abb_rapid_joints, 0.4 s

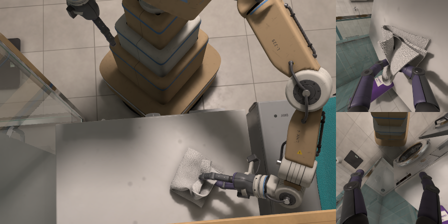R joints 122 -14 -92 90 -80 30 106, 283 26 1068, 0 0 -100, 0 100 0, 126, tips 0 -74 146, 0 74 147. L joints 62 75 -102 51 -13 72 35, 383 518 904, 44 -74 -51, -10 53 -84, 3, tips 0 8 145, 0 -11 148. Torso joints 523. Camera 495 472 1935, -18 -15 -97, -65 76 0
T_ROB_R: MoveAbsJ [121.8,-13.6,-91.6,90.0,-80.4,30.0,105.7], vmax, fine, tool0;
T_ROB_R: g_MoveTo 126.1;
T_ROB_R: Set_thumb [0.0,-74.4,146.1];
T_ROB_R: Set_index [0.0,73.6,146.7];
T_ROB_L: MoveAbsJ [61.7,75.2,-101.7,51.4,-12.8,71.8,34.8], vmax, fine, tool0;
T_ROB_L: g_MoveTo 2.5;
T_ROB_L: Set_thumb [0.0,8.0,144.8];
T_ROB_L: Set_index [0.0,-11.1,148.1];
Set_torso [522.8];

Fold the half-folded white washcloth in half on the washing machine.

T_ROB_L: MoveAbsJ [60.3,74.7,-100.8,50.2,-12.2,72.4,35.0], vmax, fine, tool0;
T_ROB_L: g_MoveTo 0.0;
T_ROB_L: Set_thumb [0.0,-4.6,138.9];
T_ROB_L: Set_index [0.0,13.2,135.1];
